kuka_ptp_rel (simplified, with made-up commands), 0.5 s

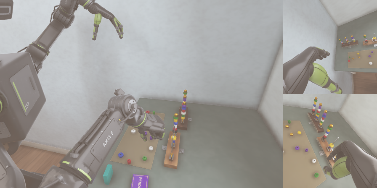R joints 64 53 -61 109 59 -69 47, 521 -185 116, -3 17 -99, 99 16 0, 11, tips 15 28 124, 15 65 125, 6 44 74, -10 40 66, -21 39 60. L joints 137 39 -89 101 -81 96 -118, 425 141 438, 0 0 -100, -100 0 0, 96, tips 15 12 123, 21 -106 124, 4 -106 125, -13 -107 122, -28 -104 102. Torso joints 372. Base. Camera 393 -632 544, 19 86 -47, 97 -24 -4

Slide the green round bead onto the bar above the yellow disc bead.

R: PTP_REL {A1 -8.51, A2 2.75, A3 -2.05, A4 2.91, A5 -7.07, A6 7.22, A7 2.40}
R: GRIP(11.1)
